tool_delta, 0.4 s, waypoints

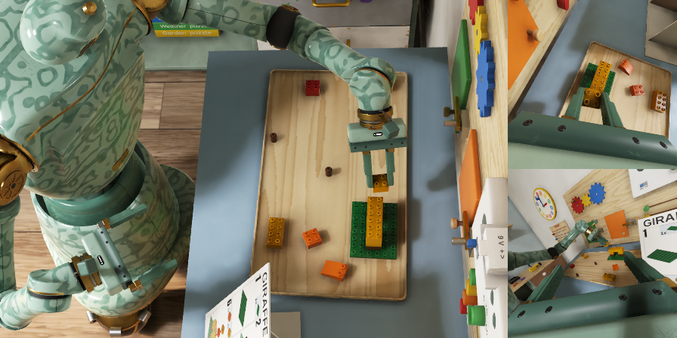R -313 1377 638, 87 7 49, 47 17 -86, 110. L 108 1522 813, 5 77 -63, -100 1 -6, 30. Base. Camera 2356, -8 87 49, 100 10 0

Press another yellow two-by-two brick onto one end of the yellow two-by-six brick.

R500500500500500500500 L541518546489501513470 B500499500
